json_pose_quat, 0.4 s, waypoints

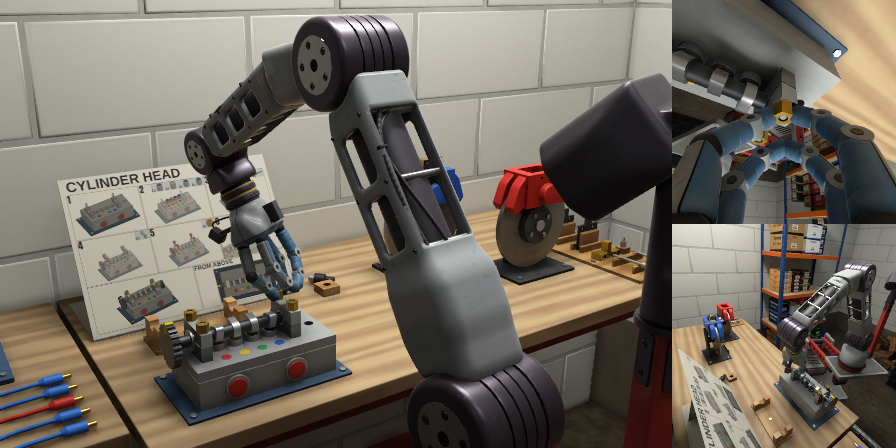R 508 -439 138, -41 24 -88, -50 -86 -1, 10, tips 18 -13 145, 18 13 145, -18 5 145, -18 -4 145. Base. Camera 550 650 591, -11 -95 -30, -99 12 -1
{"arm": {"position": [0.508, -0.439, 0.138], "rotation": [0.067, -0.936, 0.252, 0.235], "gripper": 0.010, "thumb": [0.018, -0.013, 0.145], "index": [0.018, 0.013, 0.145], "middle": [-0.018, 0.005, 0.145], "ring": [-0.018, -0.004, 0.145]}, "base": [0.000, 0.000, 0.000]}

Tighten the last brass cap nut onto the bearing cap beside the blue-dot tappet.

{"arm": {"position": [0.518, -0.430, 0.138], "rotation": [0.171, -0.710, 0.660, 0.177], "gripper": 0.000, "thumb": [0.019, 0.017, 0.126], "index": [0.018, -0.031, 0.113], "middle": [-0.018, -0.036, 0.111], "ring": [-0.018, 0.038, 0.109]}}
